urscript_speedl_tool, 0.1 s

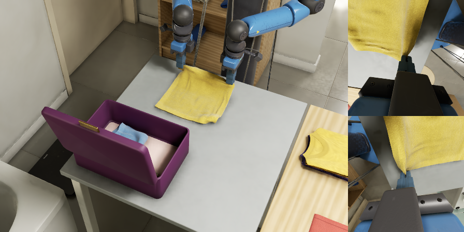R 22 1157 1336, -3 100 -4, -45 -5 -89, 4. L 211 1157 1242, -2 100 -4, 45 5 89, 4. Base. Camera 1225, 0 74 67, 100 0 0

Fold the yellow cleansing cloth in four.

speedl(in_tool([0.001, -0.018, -0.017, 0.00, 0.00, 0.00]), a=5) # right
rq_move(245) # right
speedl(in_tool([-0.001, 0.019, -0.017, 0.00, 0.00, 0.00]), a=5) # left
rq_move(244) # left
set_base([0.000, 0.000, 0.00])
